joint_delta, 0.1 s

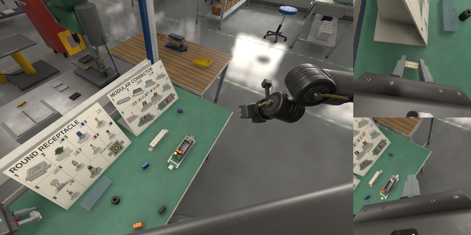R joints 76 66 -84 137 -74 -44 -25, 480 -360 342, 62 -1 -79, -1 -100 0, 0. L joints 47 77 -121 81 9 23 -130, 317 550 73, 35 -44 -83, -78 -62 0, 33. Torso joints 940. Base. Head -11 52. Camera 125 -14 829, 60 -12 -79, -19 -98 0

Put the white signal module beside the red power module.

R499502500501501500499500 L544545506557444488476490 B500500500
